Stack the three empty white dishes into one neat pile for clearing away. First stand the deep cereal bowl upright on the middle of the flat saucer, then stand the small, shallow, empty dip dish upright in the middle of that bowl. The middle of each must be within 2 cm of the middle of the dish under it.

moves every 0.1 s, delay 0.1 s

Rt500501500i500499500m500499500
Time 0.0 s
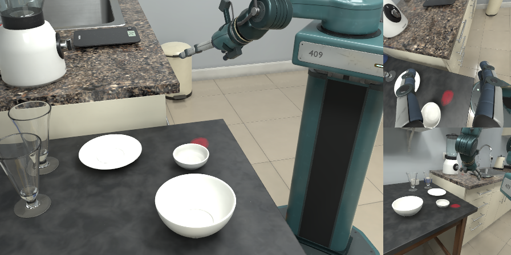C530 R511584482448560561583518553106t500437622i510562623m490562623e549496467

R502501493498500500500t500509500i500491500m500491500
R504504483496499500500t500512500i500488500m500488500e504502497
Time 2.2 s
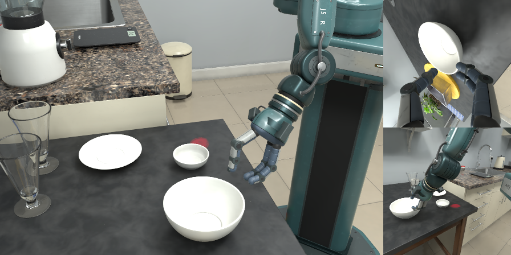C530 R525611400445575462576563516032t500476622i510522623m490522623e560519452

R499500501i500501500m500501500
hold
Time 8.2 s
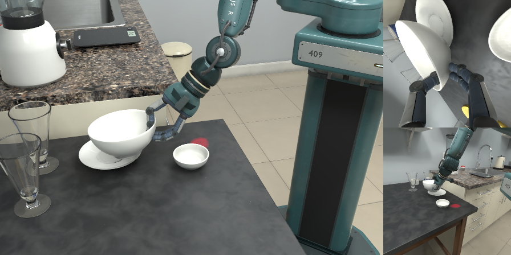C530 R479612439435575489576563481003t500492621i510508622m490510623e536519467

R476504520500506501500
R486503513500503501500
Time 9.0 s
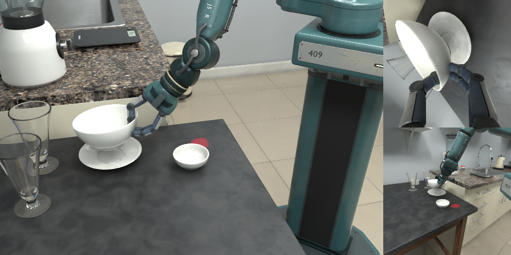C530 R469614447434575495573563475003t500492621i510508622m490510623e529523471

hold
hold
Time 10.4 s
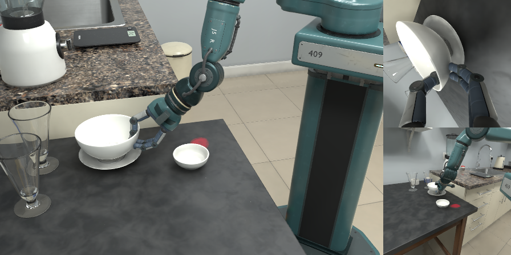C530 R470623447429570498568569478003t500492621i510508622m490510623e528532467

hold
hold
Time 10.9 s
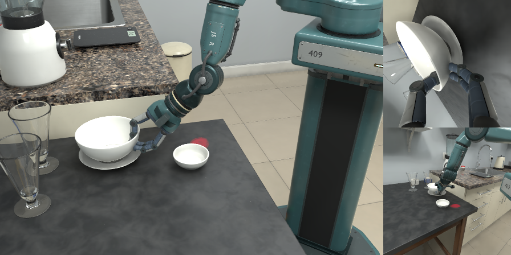C530 R470624447429570499569569478003t500492621i510508622m490510623e528533467

Rt500498500i500502500m500501500
Rt500498500i500503500m500502500
Rt500497500i500504500m500503500
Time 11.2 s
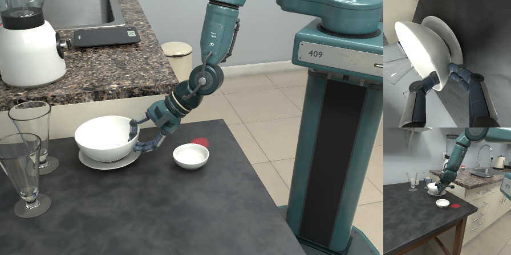C530 R470625447428570499568570478007t500490622i510509623m490512623e528534467

R501499500t500495500i500506500m500505500
Rt500494500i500507500
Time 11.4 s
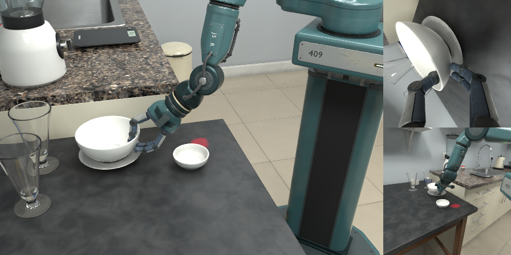C530 R470625447428570499568570478010t500488621i510511623m490514623e528534467

Ri500505501m500502500
Rt500497501
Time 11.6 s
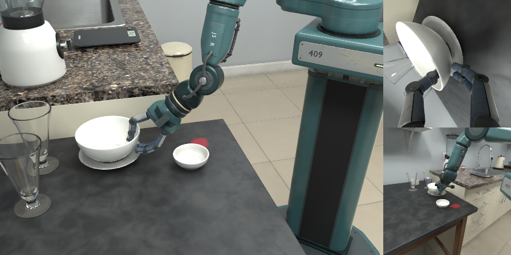C530 R470624447428570499568570478017t500485621i510515623m490517623e528533467

hold
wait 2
R504489499t500496500i500503500m500504500
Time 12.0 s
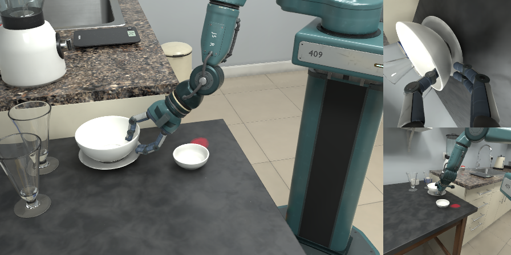C530 R470624447428570499568570478020t500483622i510517624m490517623e528533467

R507479498499501499500t500488500i500512500m500512500
R510473498496505498500t500480500i500519500m500520500
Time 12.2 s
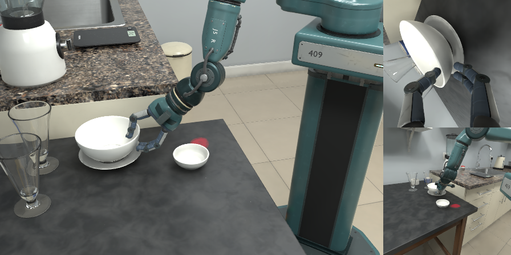C530 R470623447428570499568570478022t500482622i510518624m490517623e529532467

R513470498494509497500t500475500i500526499m500525500
R514474497492512496500t500472499i500528499m500527499
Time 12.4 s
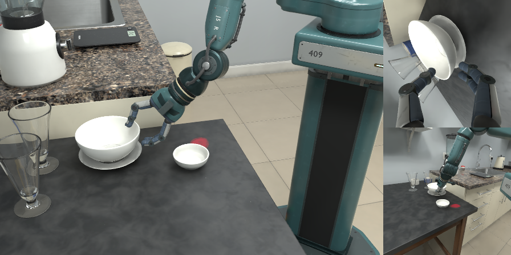C530 R472617447429571499568568474040t500472623i510527624m490526624e530526467

R515481498491513496500t500476500i500521500m500522500
R517486499490514496500t500486500i500515500m500516500
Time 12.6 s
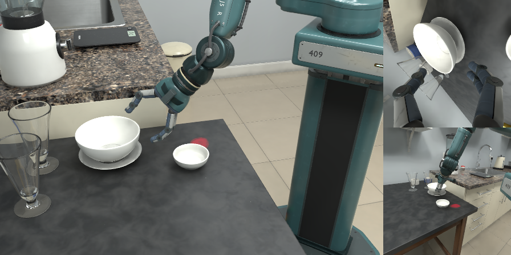C530 R476610446432573501567563461081t500452623i510547624m490546624e533520467

R519488499490514495500t500492499i500508499m500509499
R520491499490514495500t500496499
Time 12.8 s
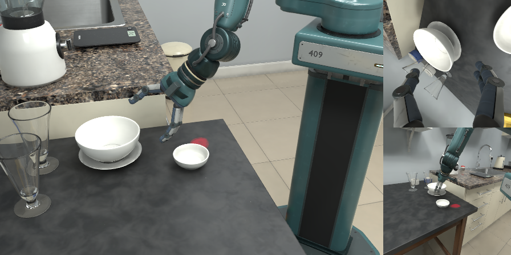C530 R479608446434575502565559452097t500443623i510555624m490555624e535516468

R521494500490514496500
R522497500490513496500t500499500i500501500m500501500
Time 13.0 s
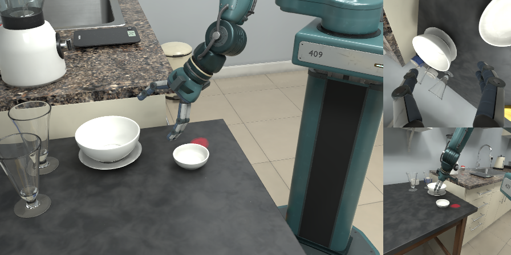C530 R485606446438578503560551438103t500440622i510558623m490558623e537513468

R523499500490513495500
R523500501491514495500
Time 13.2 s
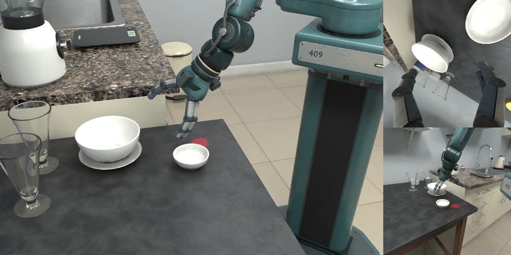C530 R488605446440580503556545431105t500440622i510558623m490559623e540511468

R522501501491514495500
R522502500490513495500
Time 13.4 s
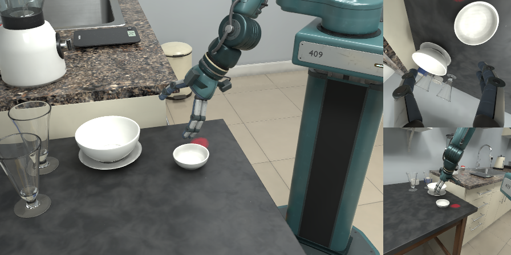C530 R493605446443582504550538422105t500440622i510559623m490559623e542509469

R522502500490513495500
R521503501490514496500
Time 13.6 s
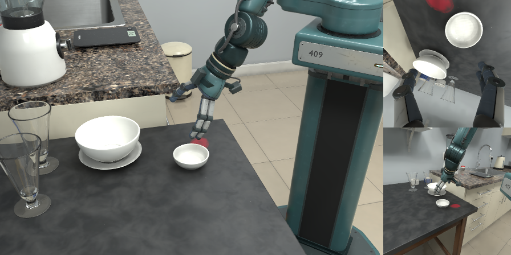C530 R500606446447585503541528413105t500440622i510559623m490559623e544508469

R521506501490514495500e505496499
R519510501490513495500e502499496
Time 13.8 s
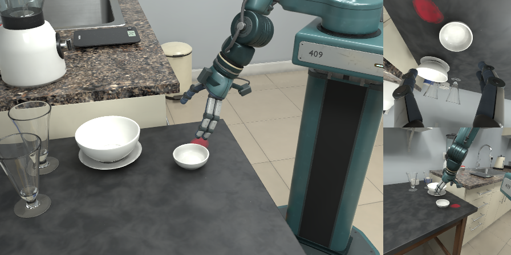C530 R504607446450587502531520407105t500440622i510559623m490559623e546508470

R515513500491513495500
R509516500492512496500
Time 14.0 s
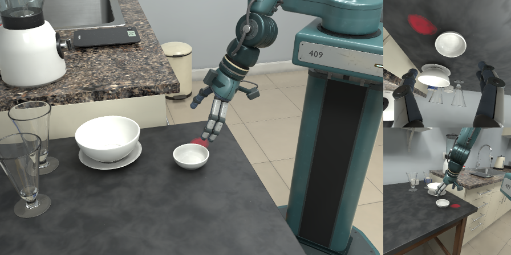C530 R507609446453588500525513404105t500440622i510559623m490559623e547507469

R502517500492511496500e495511499
R498515500494508497500e493510498
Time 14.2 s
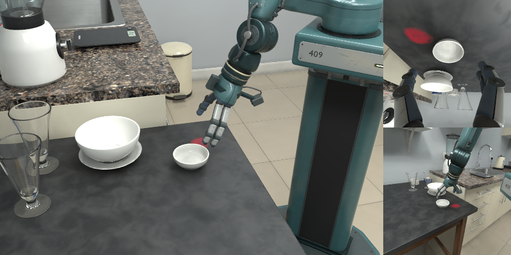C530 R510612446456590499515507401105t500440622i510559623m490559623e547510469

R496512500497504498500e492509496
R497507500498502499500
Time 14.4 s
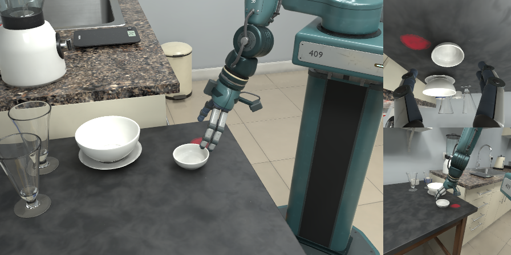C530 R509616446458591497508501400105t500440622i510559623m490559623e545512468

hold
hold
